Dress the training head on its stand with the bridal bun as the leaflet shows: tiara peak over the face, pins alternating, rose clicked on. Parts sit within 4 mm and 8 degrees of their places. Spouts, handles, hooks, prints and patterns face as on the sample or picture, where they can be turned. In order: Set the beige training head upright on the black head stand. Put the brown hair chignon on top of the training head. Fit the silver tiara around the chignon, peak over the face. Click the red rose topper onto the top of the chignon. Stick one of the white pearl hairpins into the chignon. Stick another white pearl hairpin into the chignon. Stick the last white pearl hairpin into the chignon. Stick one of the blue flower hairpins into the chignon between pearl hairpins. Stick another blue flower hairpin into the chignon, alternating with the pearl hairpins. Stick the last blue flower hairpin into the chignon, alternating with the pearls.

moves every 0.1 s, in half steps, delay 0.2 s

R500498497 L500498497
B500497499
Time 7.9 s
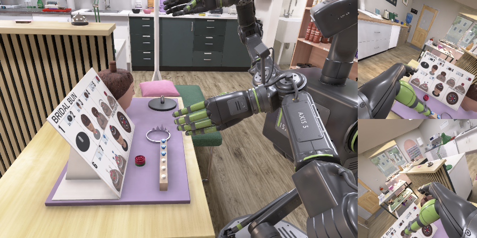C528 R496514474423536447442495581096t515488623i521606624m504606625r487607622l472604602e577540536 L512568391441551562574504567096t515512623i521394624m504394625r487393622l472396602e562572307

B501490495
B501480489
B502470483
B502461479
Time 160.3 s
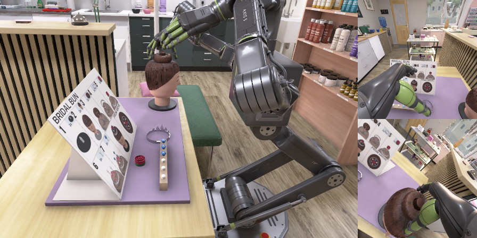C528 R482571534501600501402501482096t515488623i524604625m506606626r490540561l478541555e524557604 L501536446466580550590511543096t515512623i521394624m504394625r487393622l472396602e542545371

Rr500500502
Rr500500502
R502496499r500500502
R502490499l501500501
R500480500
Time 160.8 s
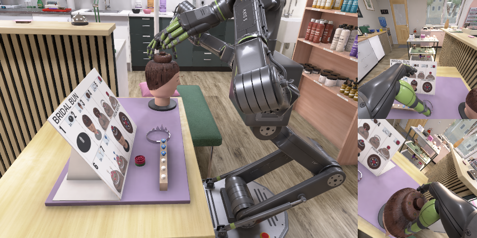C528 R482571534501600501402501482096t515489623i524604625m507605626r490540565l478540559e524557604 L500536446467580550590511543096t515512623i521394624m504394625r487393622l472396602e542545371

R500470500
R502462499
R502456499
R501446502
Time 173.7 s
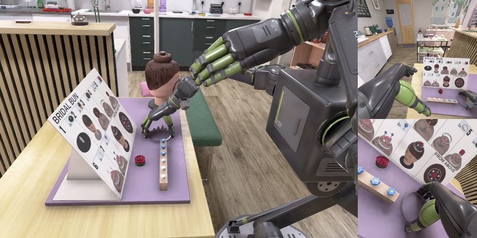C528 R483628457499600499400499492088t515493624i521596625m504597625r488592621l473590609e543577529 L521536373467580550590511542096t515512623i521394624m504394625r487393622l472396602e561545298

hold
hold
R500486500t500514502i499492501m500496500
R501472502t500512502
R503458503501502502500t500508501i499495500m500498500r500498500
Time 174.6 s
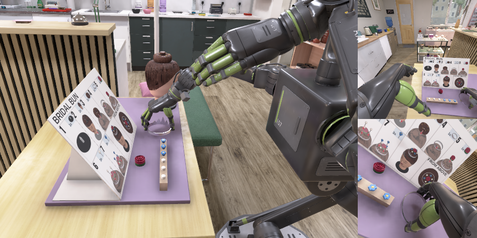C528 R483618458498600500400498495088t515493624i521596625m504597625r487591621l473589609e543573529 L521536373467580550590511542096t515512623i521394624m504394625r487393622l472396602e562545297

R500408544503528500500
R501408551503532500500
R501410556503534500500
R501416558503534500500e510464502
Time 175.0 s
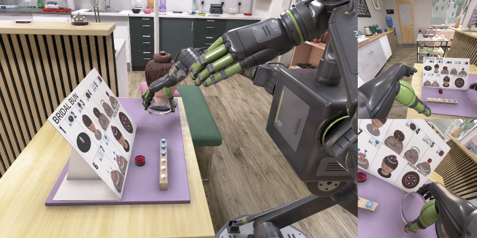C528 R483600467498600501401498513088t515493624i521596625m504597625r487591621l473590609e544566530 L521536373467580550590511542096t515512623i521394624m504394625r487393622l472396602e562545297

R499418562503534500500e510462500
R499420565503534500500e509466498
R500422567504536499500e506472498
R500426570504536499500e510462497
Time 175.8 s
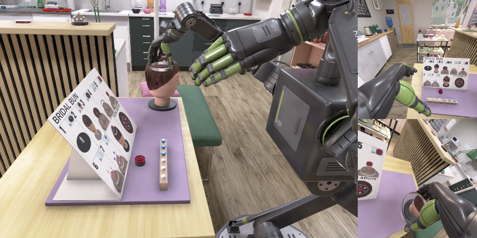C528 R482567496501600505421497561088t515493624i521596625m504597625r487591621l473590609e549550530 L521536373467580550590511542096t515512623i521394624m504394625r487393622l472396602e562545297

R498456589500536500500t499509502r501498500e527456496
R496474593498534501500e524474501
R496492593500530503500e516494507
R497512582498526504500
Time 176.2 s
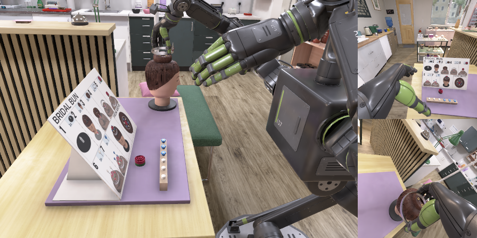C528 R482557515502600505440498580088t515493624i521595625m504596625r487591621l473590609e555539529 L521536373467580550590511542096t515512623i521394624m504394625r487393622l472396602e562545297

R499524562497520505500
R499526542497512505500
R499520524498506504500
R502508509
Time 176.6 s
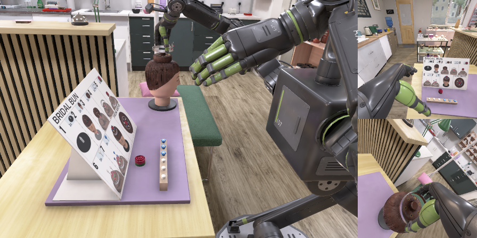C528 R481560531500600502455498590088t515493624i521595625m504597625r488591621l473590609e558541532 L521536373467580550590511542096t515512623i521394624m504394625r487393622l472396602e562545297

hold
hold
R500498497
hold
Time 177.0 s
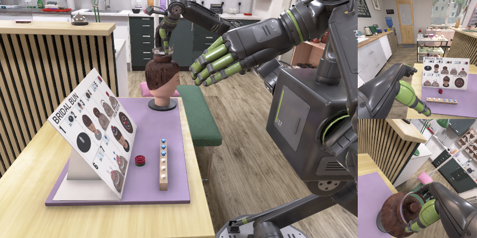C528 R481562534499600502457498590088t515493624i521595625m504596625r488591621l473590609e559543533 L521536373467580550590511542096t515512623i521394624m504394625r487393622l472396602e562545297

R500498497
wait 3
R500500497
R500504497500502500500
R502506499
R502508499
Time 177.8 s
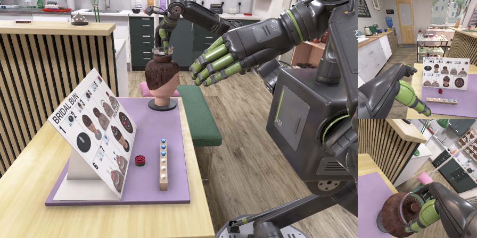C528 R480562533499600502457498590088t515493624i521595625m504596625r488591621l473590609e559543533 L521536373467580550590511542096t515512623i521394624m504394625r487393622l472396602e562545297

R502508499
R502508499
R502508499
R502508499
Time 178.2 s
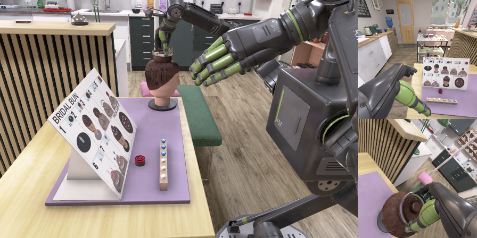C528 R480564533499600502458498591088t515493624i521595625m504596625r488591621l473590609e559544534 L521536373467580550590511542096t515512623i521394624m504394625r487393622l472396602e562545297

R502508499
R502508499t501509502i499495501
R502508499
R502508499
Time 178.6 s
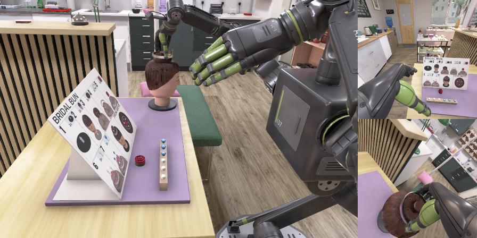C528 R480567533499600502458498591088t515493624i521595625m504596625r488591621l473590609e559545534 L521536373467580550590511542096t515512623i521394624m504394625r487393622l472396602e562545297

R502508499
R502508499
R502508499
R502508499
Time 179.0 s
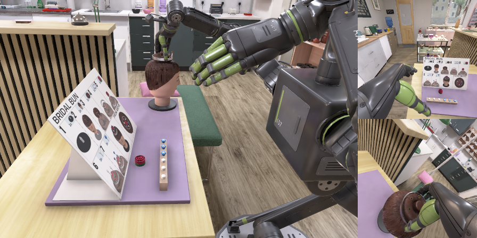C528 R480569533499600502458498591088t516493624i521596625m504597625r488591621l473590609e560546535 L521536373467580550590511542096t515512623i521394624m504394625r487393622l472396602e562545297

R502508499t499509501
R502508499
R502508499
R502508499
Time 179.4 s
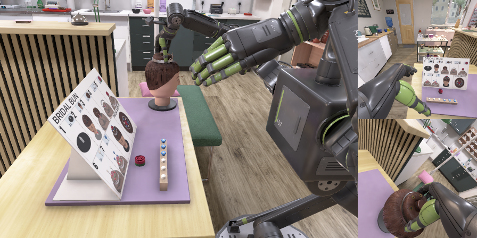C528 R480571533499600502458498591088t516493624i521596625m504597625r488591621l473590609e560547536 L521536373467580550590511542096t515512623i521394624m504394625r487393622l472396602e562545297

R502506499
hold
hold
R502500499t499507501i499496500r500499500
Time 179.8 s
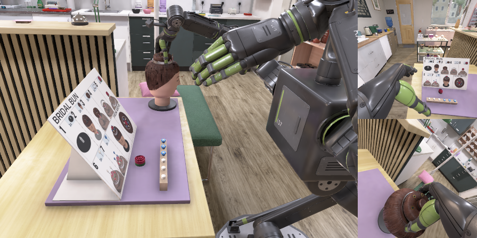C528 R480573533499600502458498591088t515493624i521596625m504596625r488591621l473590609e560548536 L521536373467580550590511542096t515512623i521394624m504394625r487393622l472396602e562545297

Rt500502500i500499500m500499500l500501500
R500498500t500499500i500501500m500501500r500501500
Rt500497500i500503500m500504500r500503500l500503499
Rt500496499i500505500m500506500r500506500l500505498
R502494499t500491496i500512497m500512498r500516499l500516492
R502482499t500495498m500510499r500513499l500514493e502488496
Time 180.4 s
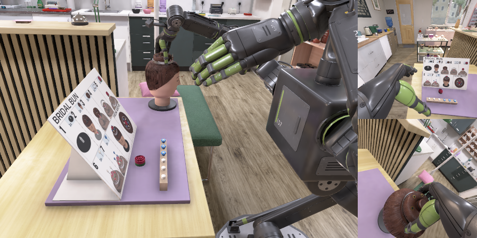C528 R480573533499600502458498591092t515490623i521597625m504598625r487592621l472591608e560548536 L521536373467580550590511542096t515512623i521394624m504394625r487393622l472396602e562545297

R500470497r500510499e501482492
R502456496m500502500r500505499
R503450497t500501500
R502454499
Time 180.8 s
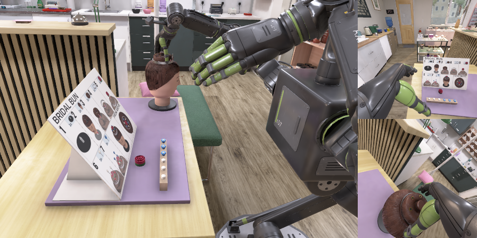C528 R480570533499600502457498591096t515484621i521608622m504609624r487606620l472606601e560546535 L521536373467580550590511542096t515512623i521394624m504394625r487393622l472396602e562545297

R502468499
R502482499
R502492499
hold
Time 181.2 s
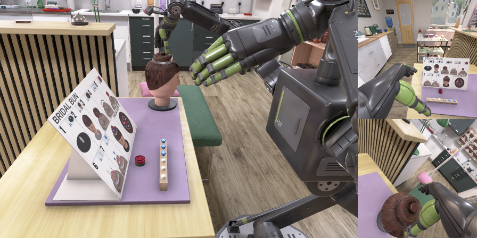C528 R480561533499600501458498591096t515485621i521609622m504609624r487609620l472607601e559542533 L521536373467580550590511542096t515512623i521394624m504394625r487393622l472396602e562545298

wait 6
Rt500500501i501499501m500499500r500492502l500499500
Rt500501501i502498501m501498500r500460497l501479507
Rt500503502i503497502m502498501r502434472l505447498
Rm502498501r502442451l506435473
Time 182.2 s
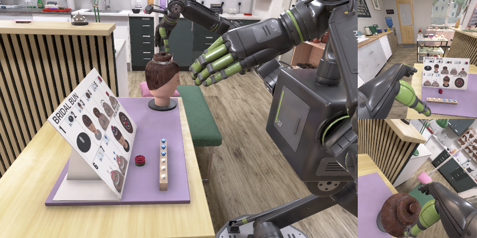C528 R480561533499600502458498591096t515485621i521609622m504609624r487608620l472606601e559542533 L521536373467580550590511542096t515512623i521394624m504394625r487393622l472396602e562545297

R502496499r502470454l505454456
Rr501493474l502483463
Rr501499493l501499481
Rr501500498l500501493
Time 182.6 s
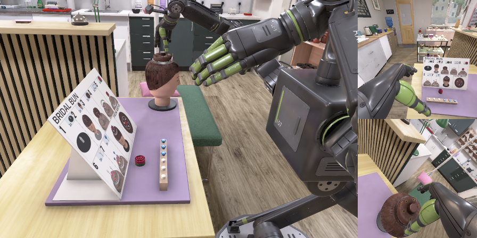C528 R481561533499600502458498591096t515488623i524606624m506607625r489540578l478540580e559542533 L521536373467580550590511542096t515512623i521394624m504394625r487393622l472396602e562545297

R501500492t500511501i500488501m500487500r500501495l501500496
R498504478500500503500
R491498461t500513501i500487500m500488500
R483484444499500506500t500512500i500489500m500488500r500500499
